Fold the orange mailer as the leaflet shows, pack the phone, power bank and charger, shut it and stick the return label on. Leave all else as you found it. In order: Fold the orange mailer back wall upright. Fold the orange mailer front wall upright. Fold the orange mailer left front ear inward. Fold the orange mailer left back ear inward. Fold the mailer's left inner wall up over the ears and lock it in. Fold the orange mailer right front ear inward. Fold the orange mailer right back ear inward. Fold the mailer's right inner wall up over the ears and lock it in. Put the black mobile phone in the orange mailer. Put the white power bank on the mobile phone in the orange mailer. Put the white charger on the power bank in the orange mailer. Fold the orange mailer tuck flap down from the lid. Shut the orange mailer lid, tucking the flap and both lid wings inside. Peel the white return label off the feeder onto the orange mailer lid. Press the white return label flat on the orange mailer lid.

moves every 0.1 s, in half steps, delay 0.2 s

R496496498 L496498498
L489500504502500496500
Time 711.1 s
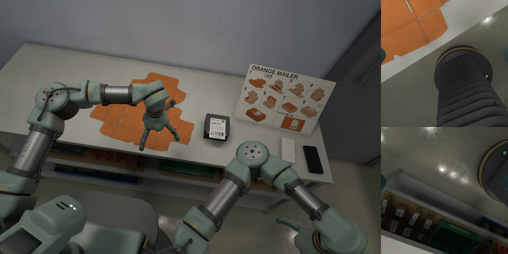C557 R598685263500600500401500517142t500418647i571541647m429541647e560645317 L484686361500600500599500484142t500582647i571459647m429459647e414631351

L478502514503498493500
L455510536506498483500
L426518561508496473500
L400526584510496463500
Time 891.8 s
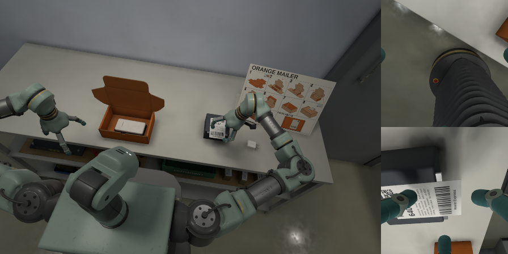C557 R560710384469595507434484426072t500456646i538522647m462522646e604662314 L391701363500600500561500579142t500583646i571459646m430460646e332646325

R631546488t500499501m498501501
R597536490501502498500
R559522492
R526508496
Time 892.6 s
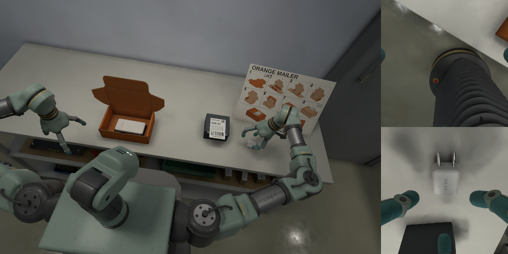C557 R596721381470595508432485428068t500458647i536521646m464521647e607664306 L392701363500600500561500579142t500583646i571459646m430460646e332646325

hold
R496498498
hold
R496498498
hold
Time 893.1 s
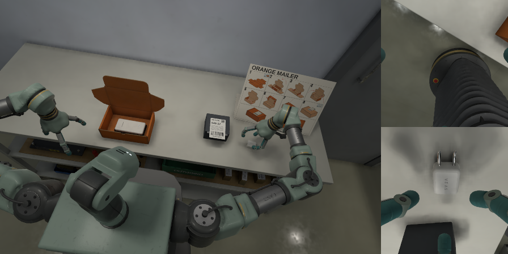C557 R595721382470595508432485428068t500458647i536521646m464521647e607664306 L392701363500600500561500579142t500583646i571459646m430460646e332646325

hold
R499508497500502500500
R501520498500504500500
R501534498
R503538499500506500500
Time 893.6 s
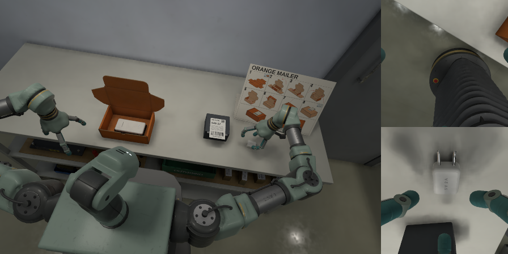C557 R595722381470595508432485428068t500458647i536521646m464521647e607664306 L391701363500600500561500579142t500583646i571459646m430460646e332646325

R503540497
R503532497500504500500
R501520498
R499506497500502500500
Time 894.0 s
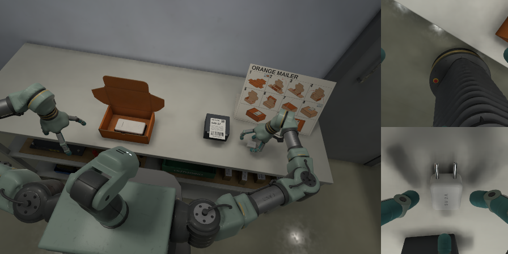C557 R596729382470595509430485430068t500458647i536521646m464521647e607667306 L391701363500600500561500579142t500583646i571459646m430460646e332646325

hold
Rt500505500i497498500m504498500
Rt500512500i490494500m511494500
Rt500513500
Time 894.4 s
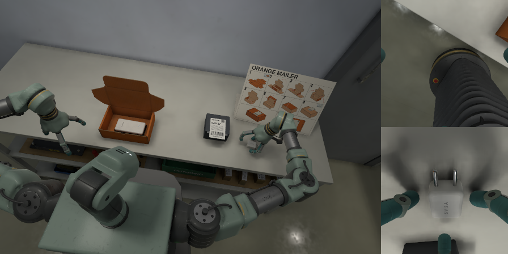C557 R596731381470595509429484431068t500458647i536521646m464521647e606668306 L391701363500600500561500579142t500583646i571459646m430460646e332646325

Rt500513500i490494501m511494500
Rt500513500i490494501m511494500
Rt500506500i490494500m510494500
Rt500502498i497497497m502499498
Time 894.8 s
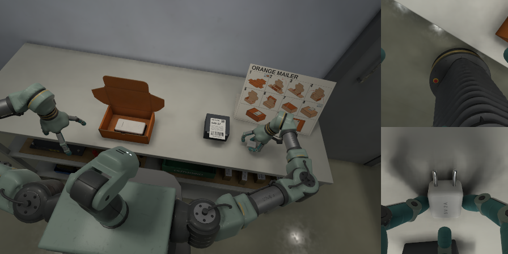C557 R596731381470595509429484431041t500473647i526515647m476514647e606668306 L391701363500600500561500579142t500583646i571459646m430460646e332646325

Rt500505497i494493495m503498497
Rt500510495i491491494m505497495
hold
R498496499t500511496i491490496m505497498
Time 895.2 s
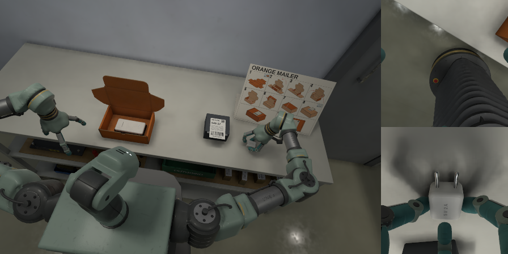C557 R596731381470595509429484431033t500474647i523516646m483510645e606668306 L391701363500600500561500579142t500583646i571459646m430460646e332646325

R498486499t500510497i491489496
R498476499t500509497
R499460497
R499452497
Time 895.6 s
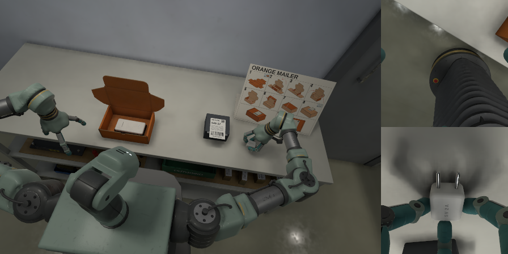C557 R596731382470595509429484431029t500476646i523517646m488507642e606668306 L392701363500600500561500579142t500583646i571459646m430460646e332646325

R499452497i492487496
R499460497
hold
R498486499
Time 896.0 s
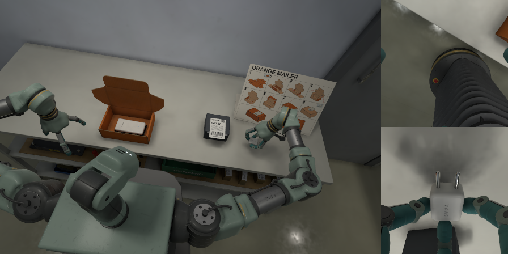C557 R596723381470595509429485431029t500476646i523516646m488507642e607665306 L391700363500600500561500579142t500583646i571459646m430460646e332646325

hold
R498496499
hold
R497496497
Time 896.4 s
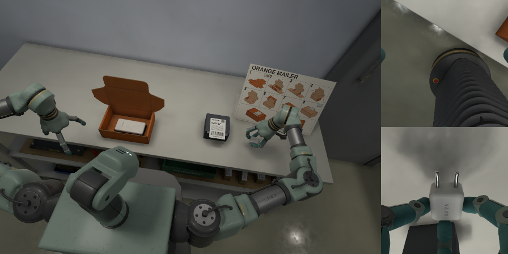C557 R596721382470595509429484431029t500476646i524516647m488507642e607664306 L391701363500600500561500579142t500583646i571459646m430460646e332646325

R488484497i491486495m501501500
R474468495
R445440495500498500500i491487495m500499500
R420420492500496500500
R392410495
R375414495500496500500
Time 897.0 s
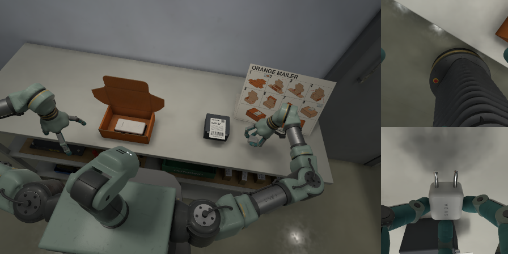C557 R592717381470595509429484431029t500475647i524515647m488508642e607663305 L392701363500600500561500579142t500583646i571459646m430460646e332646325

R360428502500496500500
R354440506500494500500
R350456510
R346466513499496502500
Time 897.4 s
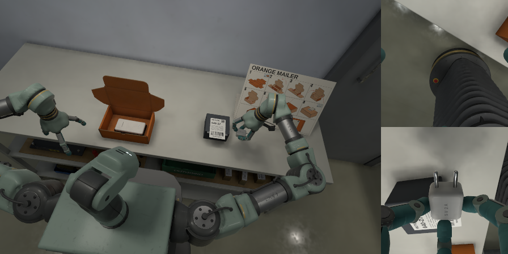C557 R572703381471595509431485429029t500475647i524515647m488507642e606659308 L391700363500600500561500579142t500583646i571459646m430460646e332646325

R346476515499496502500
R345484517500494500500
R345492517502494501500
R344498518
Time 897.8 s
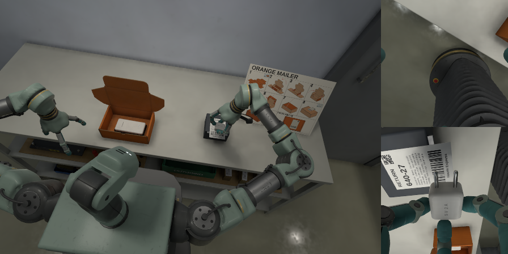C557 R545696383470595507433485428029t500475647i524515647m488507642e600658321 L391701363500600500561500579142t500583646i571459646m430460646e332646325

R346504519501496503500
R346506519500496500500
R347510517500494500500
R347514517500494500500
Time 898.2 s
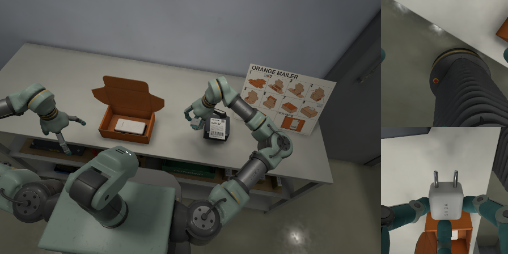C557 R518696387470595507435485426029t500475647i524515647m488507642e586659338 L391701363500600500561500579142t500583646i571459646m430460646e332646325

R347516517
R347520517501496503500
R347520516502494501500
R349522516502494501500
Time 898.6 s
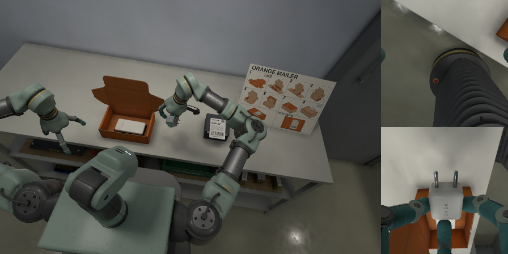C557 R490699390470595505437485424029t500475647i524515647m488507642e567661353 L391701363500600500561500579142t500583646i571459646m430460646e332646325

R350522515502494501500
R353526514
R371532513502496501500
R397542512502496501500
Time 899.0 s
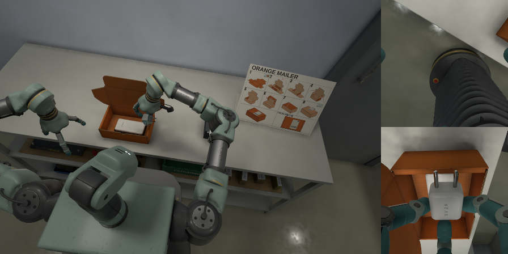C557 R463703393470595505440485421029t500475647i524515647m488507642e543662362 L391701363500600500561500579142t500583646i571459646m430460646e332646325

R440560516
R472572518
R496570514
R503554508
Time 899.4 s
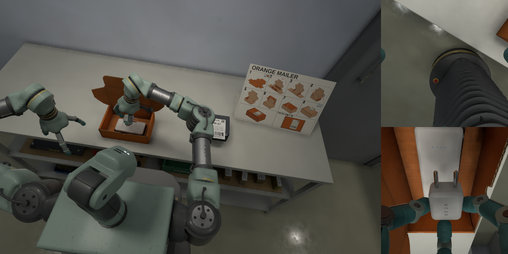C557 R443710396470595504442485420029t500475647i524515647m488507642e524666365 L391701363500600500561500579142t500583646i571459646m430460646e332645326

R504538502
R503530497500500500500
R502518496
hold
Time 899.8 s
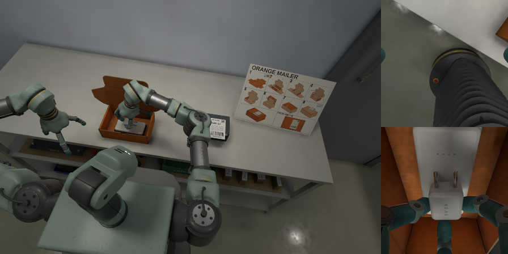C557 R442722399469595504442485420029t500475647i524515647m488507642e523672364 L391701363500600500561500579142t500583646i571459646m430460646e332645326

hold
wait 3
R503496497
R504496495
hold
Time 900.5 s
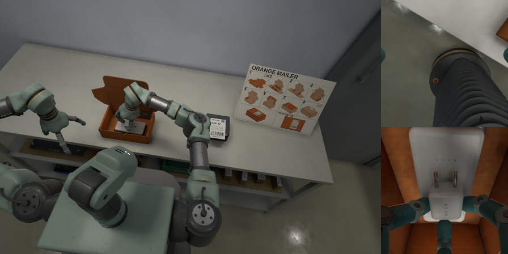C557 R442724398470595504442485420029t500475647i524515647m488507642e523674363 L391701363500600500561500579142t500583646i571459646m430460646e332645326

hold
hold
R503498499t500507498i492492496
Rt500502499i498497499
Rt500499500i501500500m499500500
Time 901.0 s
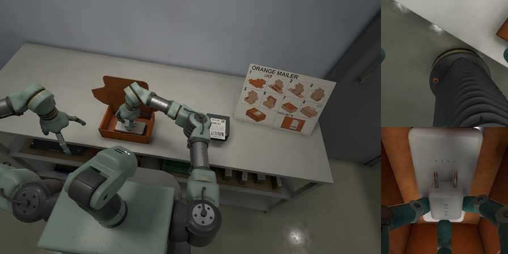C557 R443724398470595504442485420029t500475647i524515647m488507642e523674363 L391701363500600500561500579142t500583646i571459646m430460646e332645326

Rt500498500i502501500m498501500
Rt500497500i503501500m497502500
Rt500496500i504502500m496503501
Rt500496500i504501500m490506503
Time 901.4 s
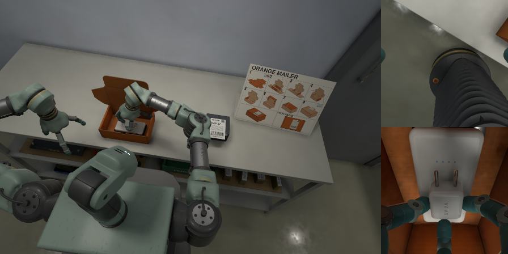C557 R443724398470595504442485420032t500473647i526516647m487507642e523674363 L391701363500600500561500579142t500583646i571459646m430460646e332645326

Ri501500500m489506503
Ri499498500m491505503
Rm494503502
R502494496t500498500i500499500m496503501 L503496499t500499501i499501501m501501501
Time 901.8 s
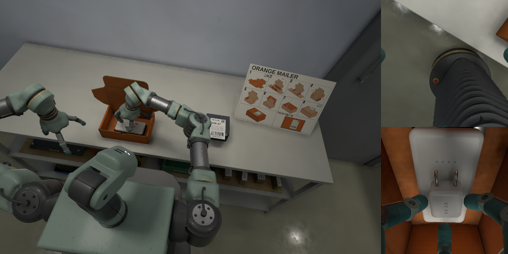C557 R443724398470595504442485420044t500469647i529518647m479512645e523674363 L391701363500600500561500579142t500583646i571459646m430460646e332645326

R501484494 L505492509500494496500t500495502i494504503m506504503
R502468492t500497500i502501500m496502500 L506486520501488489500t500496500i497502500m503502500
R501440489t500497500i503502500m496502500 L509478537499480482500t500495501i493504502m506503502
R501422489t500497500 L509474548497474477500t500488503i484509504m516509504
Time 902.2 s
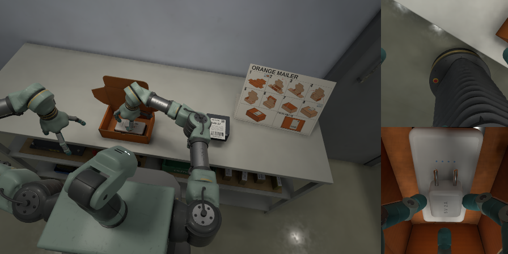C557 R443724398470595504442485420049t500467647i528516647m473516646e523674364 L391700363501600500561500579142t500581647i570460647m431461647e332645326

R501422489 L512472554496472474500t500498499i499501499m501500499
R501442489t500497500i503502500m497502500 L512472556496470472500t500497501i495503501m505503501
R502466486498506499500t500497500m497502500 L513472557496470472500t500505497i507496496m493496496
R501486483498512499500t500497500i503502500m497502500 L512472556493470472500t500499498i502498497m498499497
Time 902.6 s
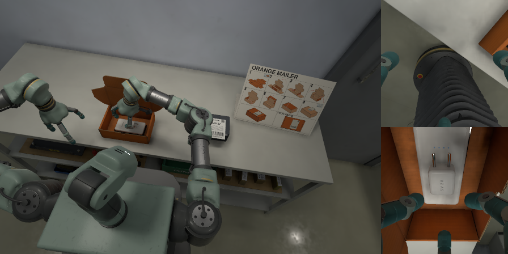C557 R443713397470595504442485420056t500464647i531518647m469518647e524667365 L393697371513599499549494587121t500571649i558466650m442467650e332646326

R501494478497516497500t500496500i504502500m496502500 L512472556493470472500t500497498
R501498474497518497500 L512472554492470474500t500494499i498501499m502501499
R502498472497518497500t500495500i504503500m496503500 L514472555490472473500t500495500i497502500m503502500
R500498471497520497500i503502500m497502500 L514472555488472473500t500497501i496503501m505503501
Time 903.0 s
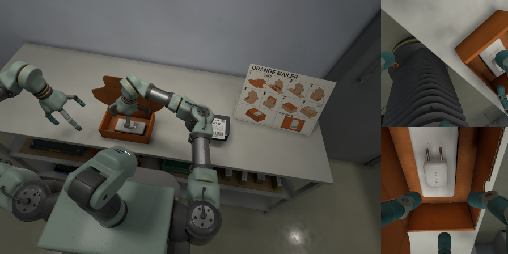C557 R442709394470595505438485423064t500460647i535520647m465520647e524664365 L395692381530595499531491595127t500572647i562464647m438465647e333646328

R502500472497520497500t500495500i505503500m495503500 L513472557487472472500t500488502i484509502m516509502
R500500471497520497500i503502500m497502500 L513472557487472472500t500498500i496502500m504502500
R502498472498520499500t500494500i505503500m495503500 L512472556486474474500t500500499i499501499m501501499
R502498472498520499500t500497500i503502500m497502500 L512472554486476474500t500502499i500500499m499500499
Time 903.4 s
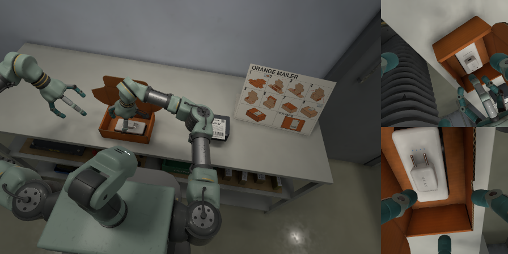C557 R442709390473596507429485432074t500455647i539522647m461523647e524664365 L398688392546589499512494599112t500565648i556468648m445468648e335647332

R502498472498520499500t500494500i505503500m495503500 L514472555484476473500t500498499i498501499
R500498471497520497500t500497500 L514472555482476472500t500495500i497502500m504502500e525500536
R500498471497520497500t500494500i506503500m494503500 L514472555481476474500t500494500i497502500
R500498471497520497500i504502500m496502500 L512472554479476473500i496502500m504502500
